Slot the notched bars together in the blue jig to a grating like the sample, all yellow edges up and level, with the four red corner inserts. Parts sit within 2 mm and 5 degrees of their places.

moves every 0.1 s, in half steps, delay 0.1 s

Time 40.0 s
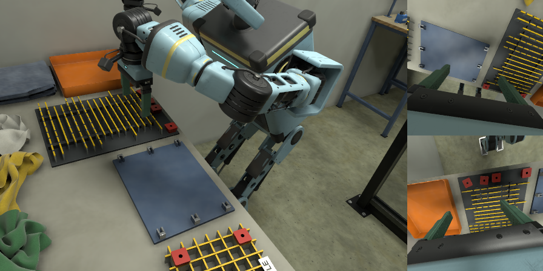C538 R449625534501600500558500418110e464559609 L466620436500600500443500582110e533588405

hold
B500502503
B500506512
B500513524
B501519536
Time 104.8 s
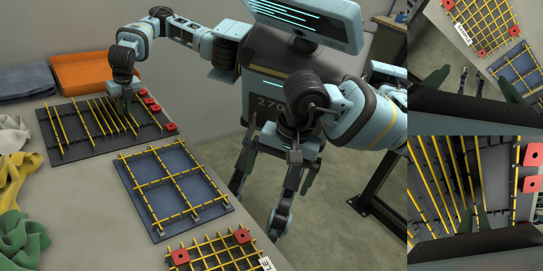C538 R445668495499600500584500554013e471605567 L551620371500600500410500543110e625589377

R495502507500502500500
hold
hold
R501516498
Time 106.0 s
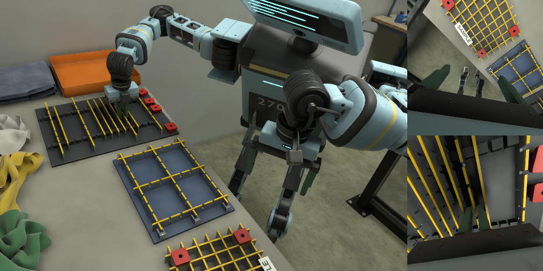C538 R443675497499600501586500551013e471605567 L551620371500600500410500543110e625588377

hold
hold
R500496500
R500472500
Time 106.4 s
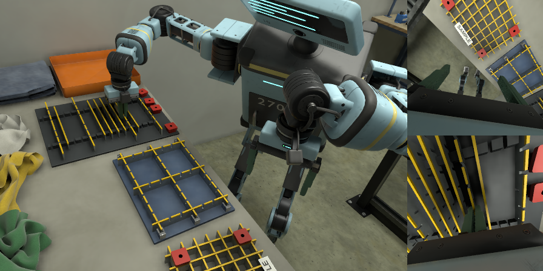C538 R443675497499600501586500551004e471605567 L551620371500600500410500543110e625588377

R504448495e502504501
R518446468e488508487
R534456440
R545476416
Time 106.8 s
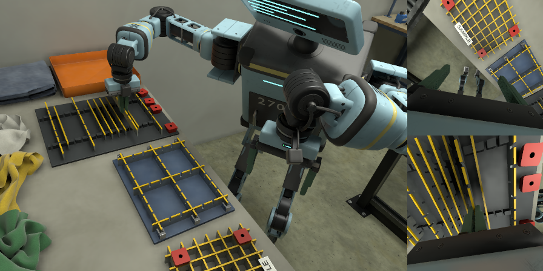C538 R447665491499600501586500550004e469606564 L552620371500600500410500543110e625589377

R551490406
R553498405
R553498405
R552498402
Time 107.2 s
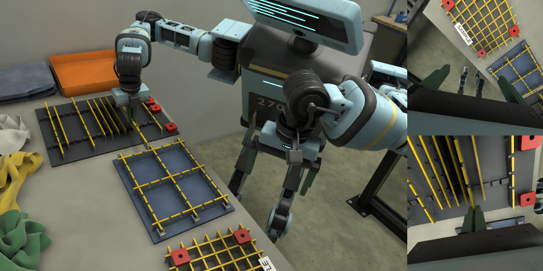C538 R458664470499600501586500550004e457607547 L551620371500600500410500543110e625588377

R552498402
R553498405
R553496405
R553498405e484504385
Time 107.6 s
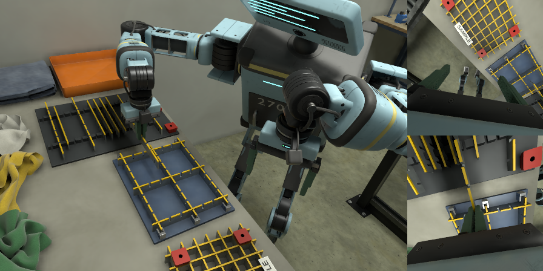C538 R470664449499600501586500550004e449610523 L551620371500600500410500543110e625588377

R551498404e493498384
R551498404500498500500
R553498405
R553498407
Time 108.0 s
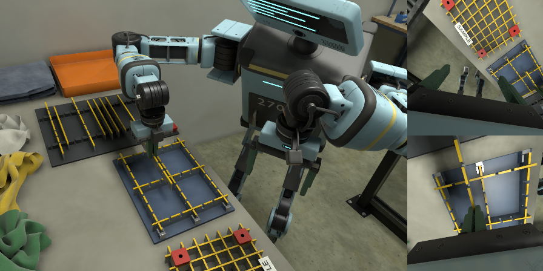C538 R481664427499600501586500551004e449610497 L551620371500600500410500543110e625589377

R547500415
R536506434
R523508457
R510506480
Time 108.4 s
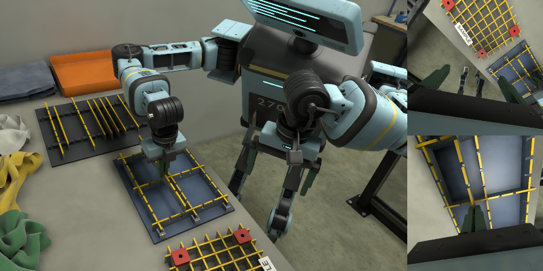C538 R489666413499600501586500551004e453612480 L551620371500600500410500543110e625589377

hold
hold
hold
R500500500502502501500
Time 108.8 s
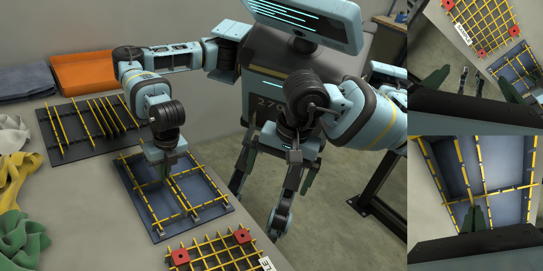C538 R489666412499600501586500551004e454612480 L551620371500600500410500543110e625589377

R499504497502504501500e501494496
R499508497
R498510499500498500500
R500520500
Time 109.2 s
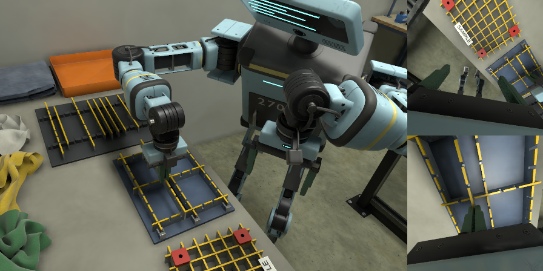C538 R489668411499600501586500550004e454612479 L551620371500600500410500543110e625588377

R500526500
R502528501
R500522500
R499518502
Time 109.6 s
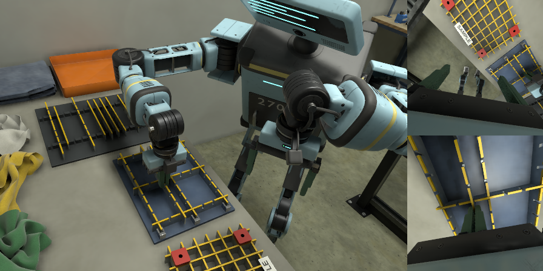C538 R489674411499600501586500551004e454615479 L551620371500600500410500543110e625588377

R500512500
R500506500
hold
hold
R500498500
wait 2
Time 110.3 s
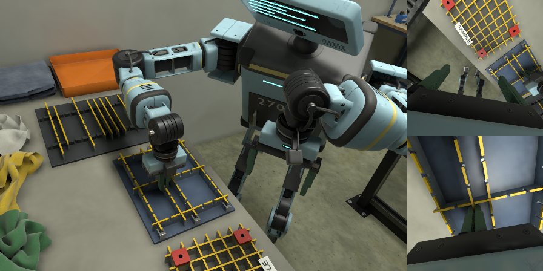C538 R489675411499600501586500551004e454615479 L551620371500600500410500543110e625588377

hold
R500500500500500500514
R500500500500500500510
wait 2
R499492502
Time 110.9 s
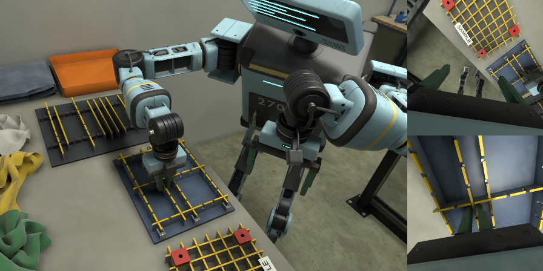C538 R489675411499600501586500551014e454615479 L551620371500600500410500543110e625588377

R499468504
R494454521
R479466561
R467484592
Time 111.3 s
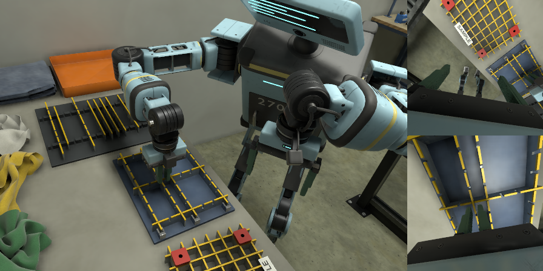C538 R487668417499600501586500551014e452613486 L552620371500600500410500543110e625588377

R463494604
R464498606
R464502606
R465502604
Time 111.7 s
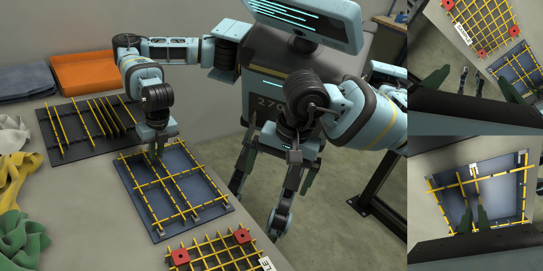C538 R479667440499600501586500551014e448611511 L551620371500600500410500543110e625588377

R465500604
R464500606
R465500604
R465500604
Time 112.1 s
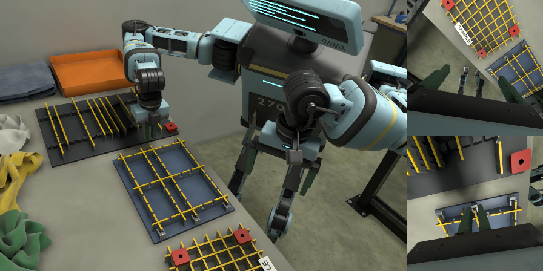C538 R471667464499600501586500550014e453608538 L551620371500600500410500543110e625588377

R467502605e554486617
R468502606
R473500605
R478500607
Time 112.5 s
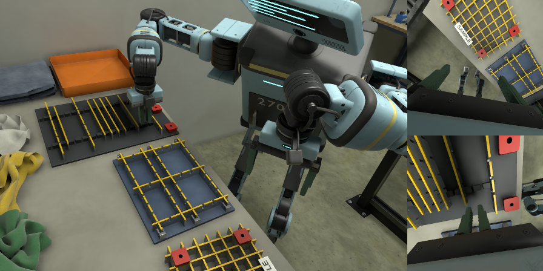C538 R464667487499600501586500551014e468604564 L551620371500600500410500543110e625588377

R488500605e591486588
R498502595e590490577
R503506570e570492552
R504506544
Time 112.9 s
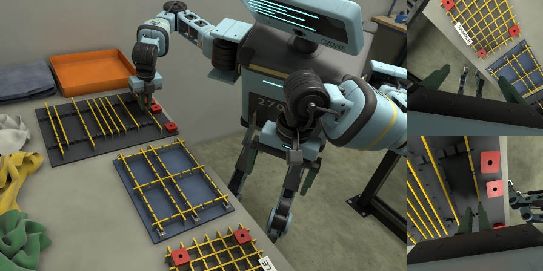C538 R464668507499600501586500551014e486602580 L552620371500600500410500543110e625589377

R501504520
hold
hold
hold
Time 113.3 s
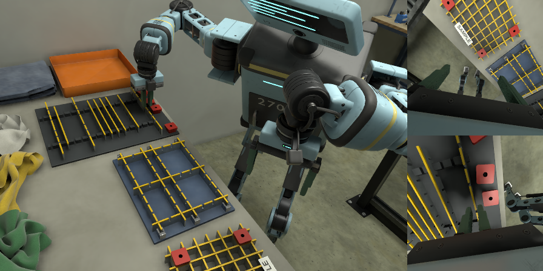C538 R464668510499600501586500551014e489601581 L551620371500600500410500543110e625588377

R501516498
R499532497499500502500
R498532499
R500524500
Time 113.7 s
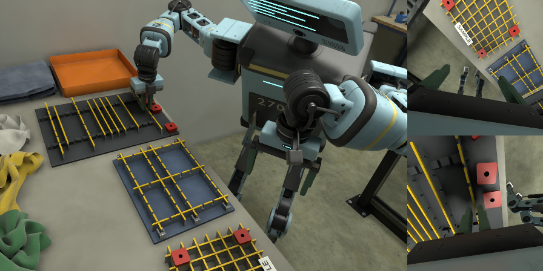C538 R463673509499600501586501551014e488601580 L551620371500600500410500543110e625588377

R500514500
R500506500
R500502500
hold
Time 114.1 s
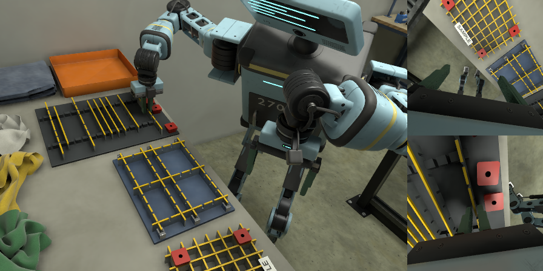C538 R464675509499600501586501551014e487601580 L551620371500600500410500543110e625588377

R500500500500500500487
hold
hold
hold
R500486500e504506501
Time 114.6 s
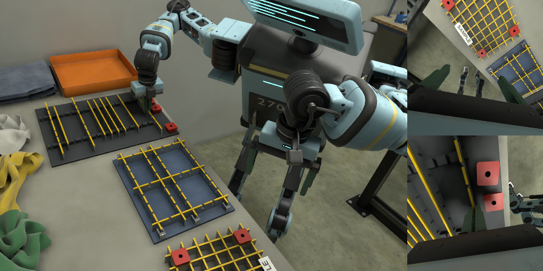C538 R464675509499600501586501551004e487601580 L551620371500600500410500543110e625588377

R500462500e507504503
R500448483e493502495
R502448456e464504476
R504462427e432508453
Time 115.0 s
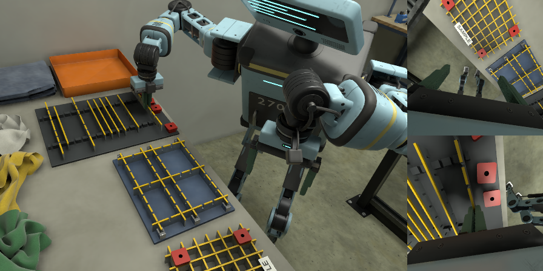C538 R464668507499600501586501550004e485602578 L552620371500600500410500543110e625588377

R503482407e411512425
R507494398e406514409
R515498399e415512402
R526498403500500500500e426514401
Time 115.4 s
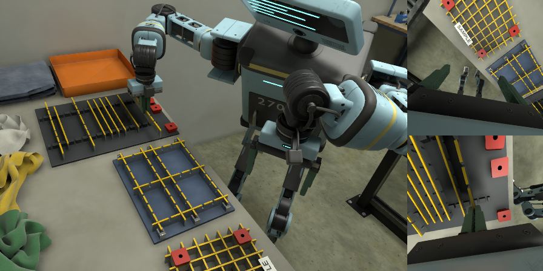C538 R465664486499600501586500550004e465604560 L551620371500600500410500543110e625588377

R540498406
R547498409
R555498412
R560498416
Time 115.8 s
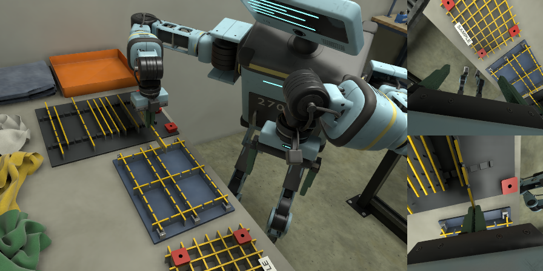C538 R474664466499600502587500550004e452608536 L551620371500600500410500543110e625588377

R565498420
R568498423e483512380
R570498424e492506379
R571498426e503508379
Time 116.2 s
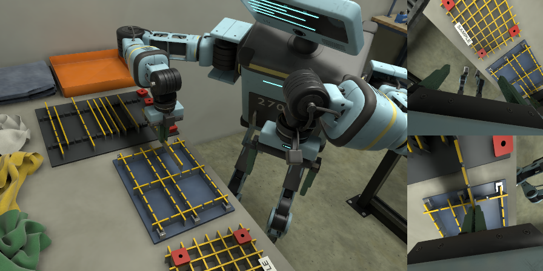C538 R488664448499600501586500550004e448611509 L551620371500600500410500543110e625588377

R570500428e513508381
R570500428e519504387
R568500429
R556502442
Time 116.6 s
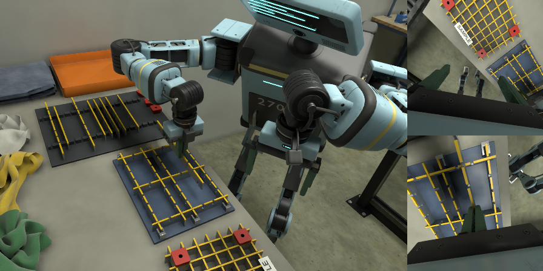C538 R504664432499600502586500550004e452612485 L551620371500600500410500543110e625588377

R541506460
R521508478
hold
hold
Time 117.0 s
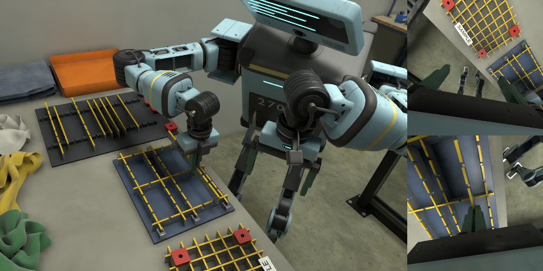C538 R511666424499600501586500550004e455614476 L551620371500600500410500543110e625588377

hold
hold
R500506500
R500516500
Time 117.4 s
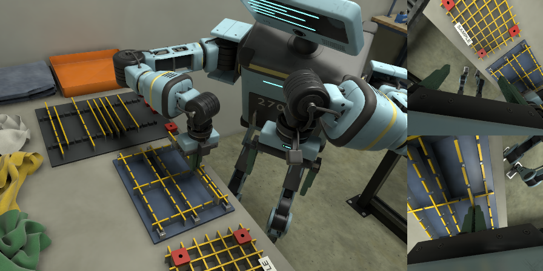C538 R511666424499600501586500550004e455614477 L551620371500600500410500543110e625588377

R499524502
R500526500
R500526500
R500524500
